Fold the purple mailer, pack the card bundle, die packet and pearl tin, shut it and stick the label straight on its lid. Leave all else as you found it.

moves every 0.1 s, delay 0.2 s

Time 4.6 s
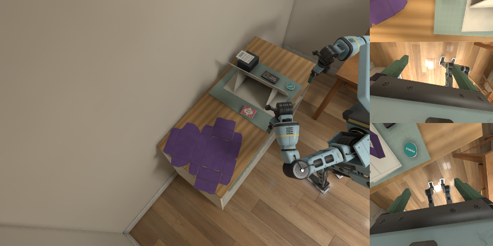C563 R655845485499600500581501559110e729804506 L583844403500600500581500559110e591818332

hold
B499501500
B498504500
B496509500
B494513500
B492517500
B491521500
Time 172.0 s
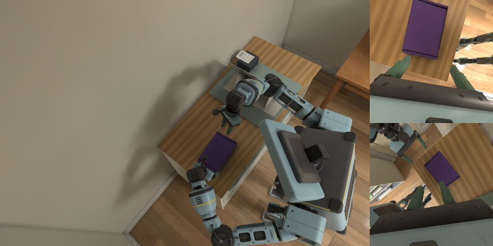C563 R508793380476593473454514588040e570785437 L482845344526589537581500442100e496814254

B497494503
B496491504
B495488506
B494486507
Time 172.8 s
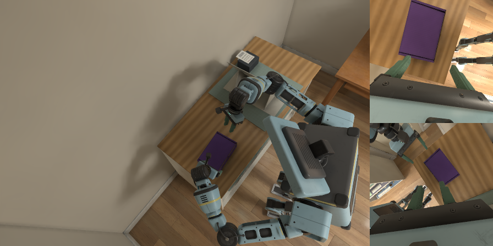C563 R513793383477593472451513586040e574785443 L489846346525589538583500445100e506814257

B489475513
B488473514
B487471515
B487469515
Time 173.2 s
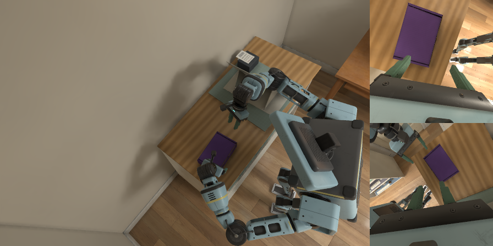C563 R519793387478593472449514585040e578785449 L496846349524589539585500448100e517815261

B486467516
B486466517
B485465518
B484463519
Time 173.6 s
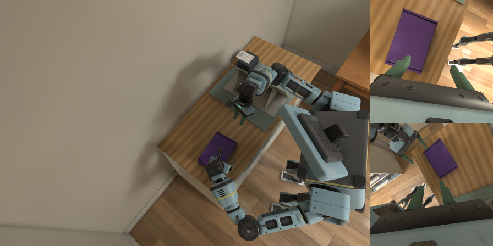C563 R527793393479593471444514582040e582785458 L506846354522589540588500452100e532815267

B484463519
B484462519
B484461519
B483461520
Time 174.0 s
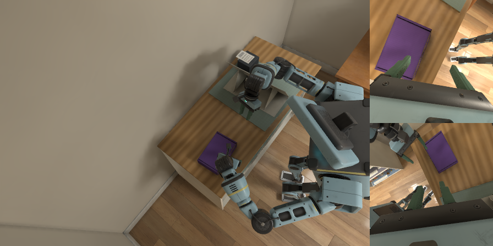C563 R537793401481593469439513578040e587785468 L518845361519589541591500458100e548815275

B483461520
B483461520
B483461520
B484461520
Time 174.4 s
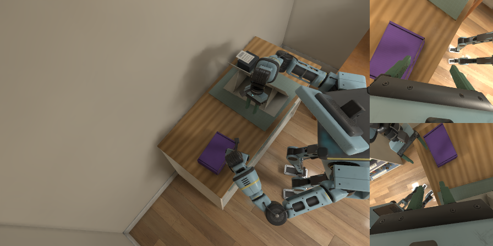C563 R546793409483593468434513574040e592785479 L530845367517589542593500464100e565815284

B484461520
B484462519
B484463518
B484464518
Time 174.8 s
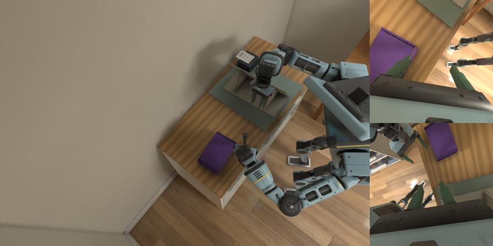C563 R553793416485593467431514571040e596785490 L539846374514589543595500469100e580815293

B485465518
B486466517
B486467517
B487469516
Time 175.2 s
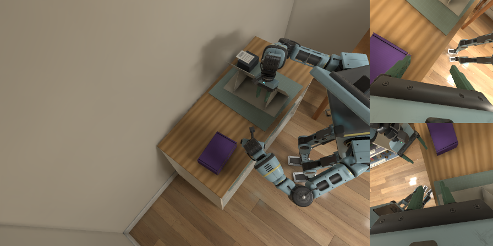C563 R560793424487593467427513567040e599785501 L549845382512589544597500474100e594815303

B487471515
B488473513
B489475512
B490477512
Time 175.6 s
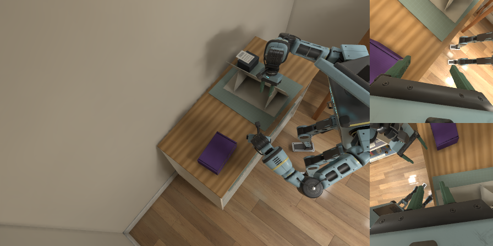C563 R567793433489593466423514563040e601785509 L557845389510589544598500479100e605815312

B491479511
B492482510
B493484508
B494486507
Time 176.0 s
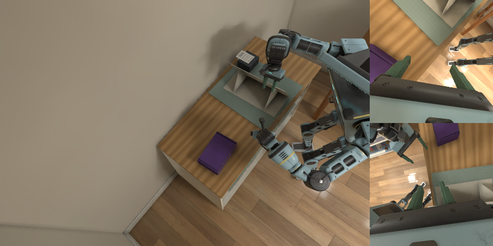C563 R570793437490593465421514560040e602785516 L562845394508589545598500482100e613815319

B495489506
B496491505
B497493503
hold
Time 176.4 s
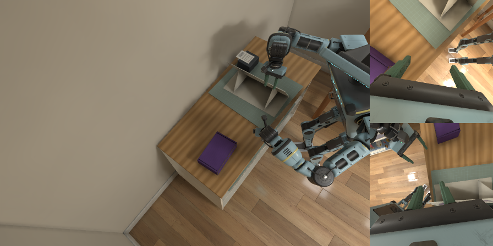C563 R572793441490593465420514559040e602785519 L565845397507589545599500484100e617815323

hold
hold
hold
hold
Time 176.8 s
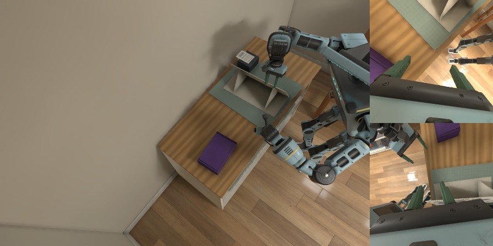C563 R572793441490593465420514558040e602785520 L566846398507589545599500485100e618815323

hold
hold
hold
R489500519490509499500
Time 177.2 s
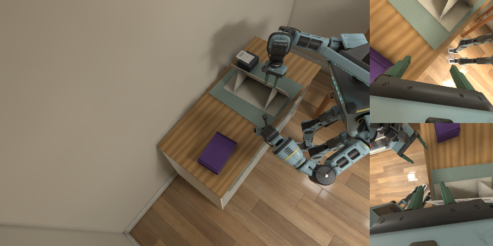C563 R572793441490593465420514558040e602785520 L566846398507589545599500485100e618815323

R479501539479517498500
R475501549475520497500
R475501548475520497500
R476500544476520497500
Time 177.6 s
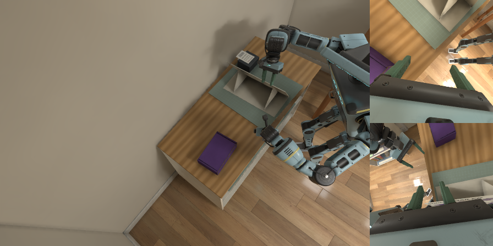C563 R566793452486585449431528567040e607794535 L566846398507589545599500485100e618815323

R475500544476520497500
R475501545476520497500e530522532
R475501546476520497500
R476501546476520498500
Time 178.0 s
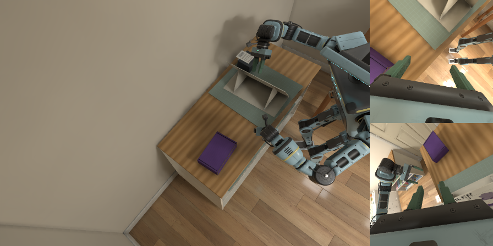C563 R554793471472563428455558568040e619806552 L566846397507589545599500485100e618815323

R477502545476520498500
R480505546476520497500
R483508548476520497500
R489512548477519498500
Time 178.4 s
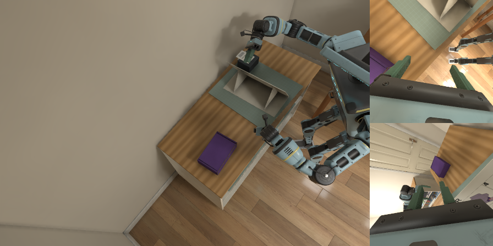C563 R541795494448534421482585549040e632815562 L566846398507589545599500485100e618815323

R495516547477519498500e540510518
R501520546480517498500e542506517
R506523544484513498500
R511527541491507499500
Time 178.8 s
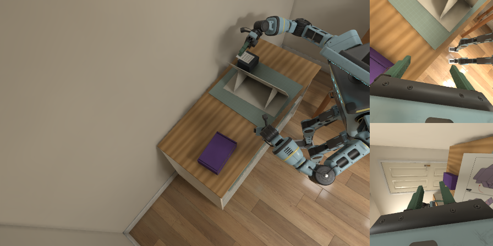C563 R537801512431514429495597523040e648820570 L566846398507589545599500485100e618815323

R515530539
R518531537
R520531536e522516500
R520531535e518525495
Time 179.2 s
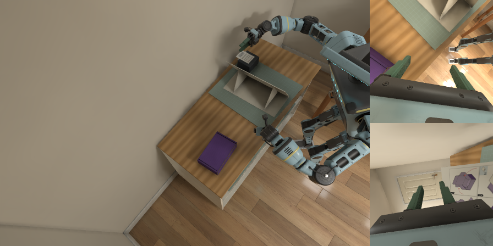C563 R542812531424507435499599513040e661823574 L566846398507589545599500485100e618815323

R520532535e515528492
R519532535
R519533535
R519533535
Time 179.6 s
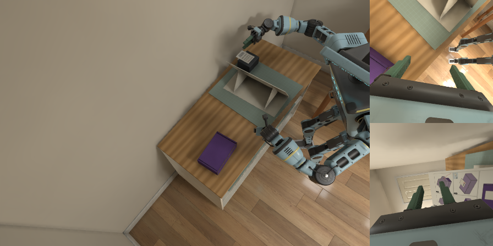C563 R551827550424507435498599513040e668834572 L566846398507589545599500485100e618814323

R519533535
R516535535
R512537533
R503540527
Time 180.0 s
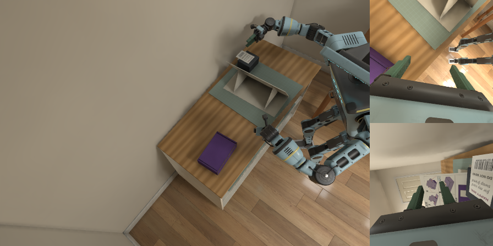C563 R559842566424507435498599513040e670840569 L566846398507589545599500485100e618814323

R496541521
R495527511
hold
R500501501
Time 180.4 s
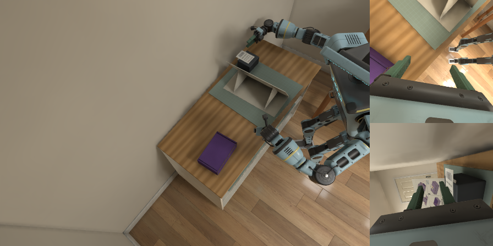C563 R559857575425507435498599512040e661844565 L566846398507589545599500485100e618814323

hold
hold
hold
hold
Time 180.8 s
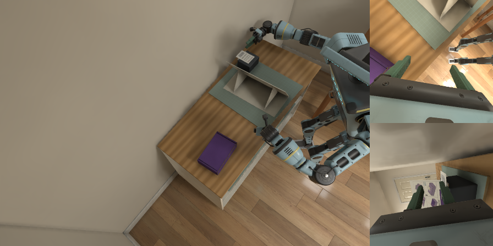C563 R558858575425507435499599513040e661843565 L566846398507589545599500485100e618814323

hold
R502498500e505497503
hold
hold
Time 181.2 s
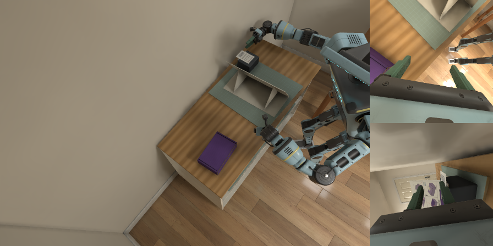C563 R559857575425507435499599513040e662843566 L566846398507589545599500485100e618815323

hold
hold
R498509505500501500500
R496517509
R493519504
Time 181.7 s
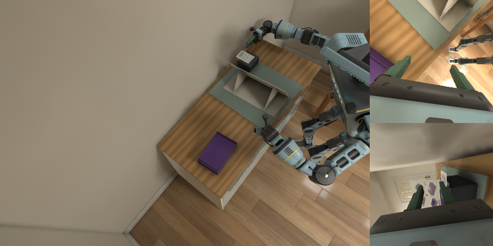C563 R559858576424507435499599513040e661843565 L566846398507589545599500485100e618815323

R490516496
R487512490
R484505488
R483503488
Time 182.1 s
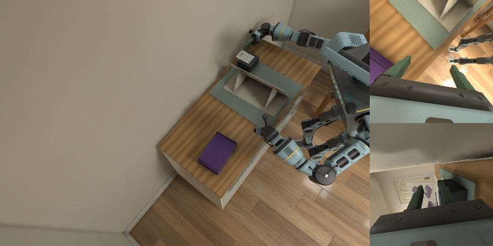C563 R555866576424507435499599512040e653845562 L566846398507589545599500485100e618815323

R484502489
R490501492
hold
hold
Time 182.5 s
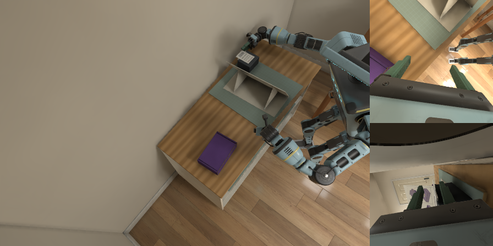C563 R548867570424507435499599513040e649846559 L566846398507589545599500485100e618815323

R501500501500501500460
hold
R500500500500500500500
hold
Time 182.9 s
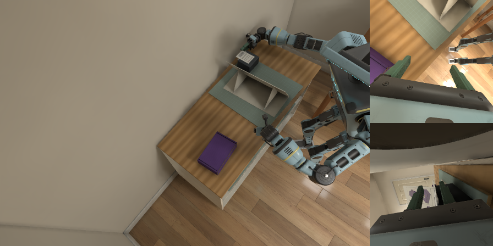C563 R548867570424507436499599513026e650846559 L566846398507589545599500485100e618815323

hold
hold
R500499500
R498494502
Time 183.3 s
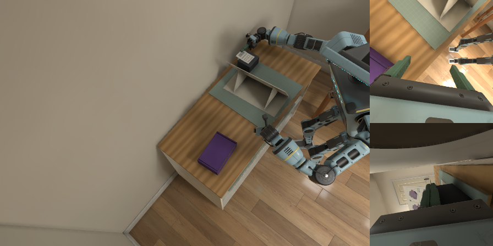C563 R548867570424507436499599513000e650846559 L566846398507589545599500485100e618815323

R497486504
R497475503
R499467500
R503464496e519490513
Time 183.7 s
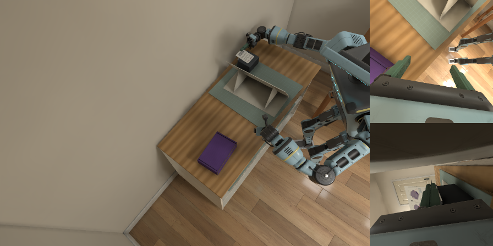C563 R547862571424507436499599513000e650844561 L566846398507589545599500485100e618815323

R506466494
R505480495
R502494498
hold
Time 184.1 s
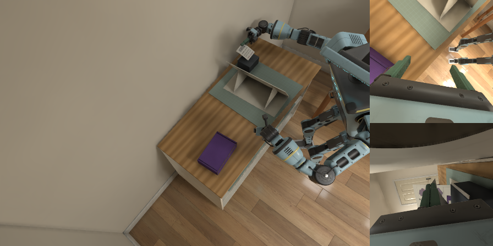C563 R549848570424508436499599513000e658840566 L566845398507589545599500485100e618814323

hold
hold
hold
R506483487
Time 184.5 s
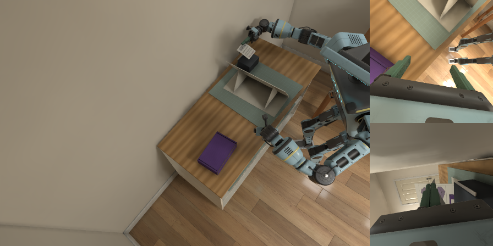C563 R549847569424507436499599513000e658841566 L566846398507589545599500485100e618815323

R512466473
R516459466500498500500
R517461466500497501500
R520467465499495502500
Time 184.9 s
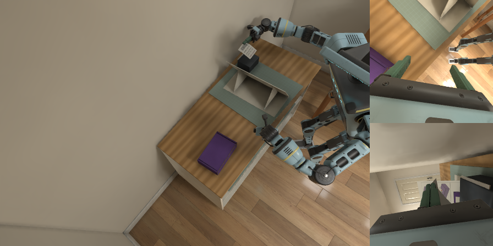C563 R554835560424508435499599513000e668838570 L566845398507589545599500485100e618815323

R525474463499493502500
R530483461499492502500e524502499
R534492460499492502500
R536502462499492502500
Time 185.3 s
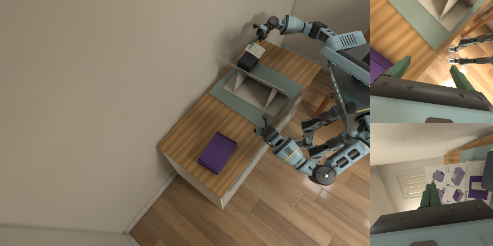C563 R564824547429506430496599512000e679836572 L566846398507589545599500485100e618814323

R536510464500492502500
R537514465500492502500
R537515465499492502500
R537516465499492501500e528515483
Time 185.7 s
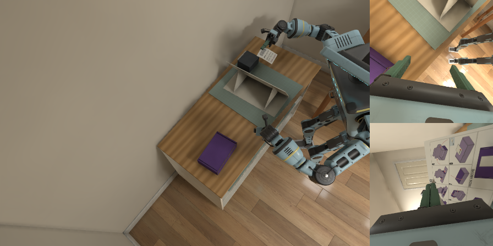C563 R580826531437504422492599511000e691844567 L566846398507589545599500485100e618814323

R537515466499492501500e527512484
R537515466500492502500e527512481
R537515465500492502500e527511480
R537515464499492502500e527509479
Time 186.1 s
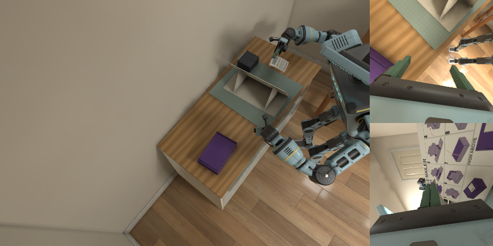C563 R600834514447501415488599509000e704851559 L566846398507589545599500485100e618815323

R537516466499492502500
R537515466500492502500
R537516466500492501500
R538516465499492501500
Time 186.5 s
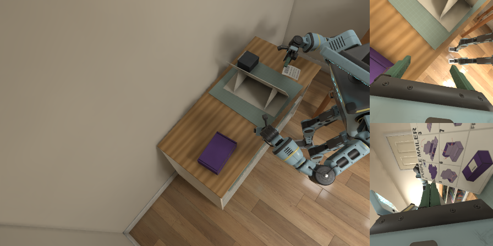C563 R617840500457499410485599506000e716854550 L566846398507589545599500485100e618815323

R534514468500493502500
R520508481500496501500
R507503494
hold
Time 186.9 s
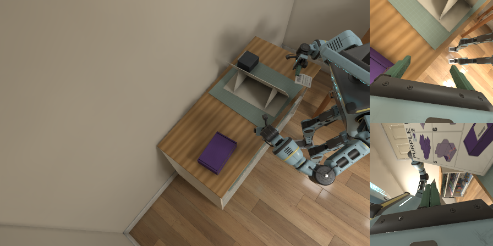C563 R632846488466498406482598504000e727854541 L566846398507589545599500485100e618815323

hold
hold
hold
hold
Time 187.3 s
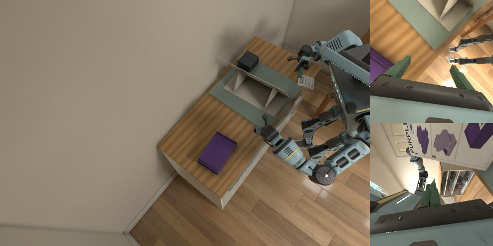C563 R632846488466498406482598504000e727854541 L566846398507589545599500485100e618815323

B501502498
B501505496
B502507495
B502509493
